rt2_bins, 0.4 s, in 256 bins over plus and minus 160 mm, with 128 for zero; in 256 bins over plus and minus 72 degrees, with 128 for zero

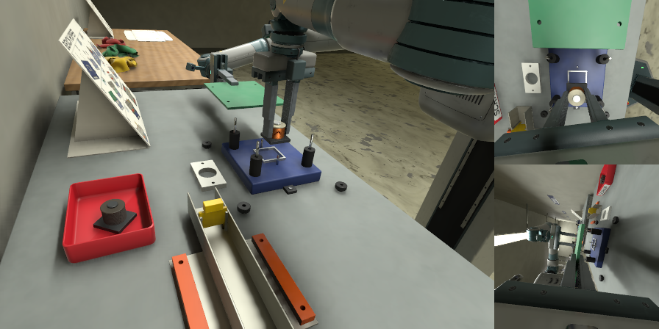R 614 -286 930, -23 97 0, 0 0 -100, 6. L 550 -11 911, 0 0 -100, -92 -39 0, 39. Base. Camera 736 568 1175, -18 -84 -51, -98 17 7

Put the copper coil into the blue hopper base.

0 128 128 128 128 128 128 254 129 124 97 128 128 128 199 128 128 128
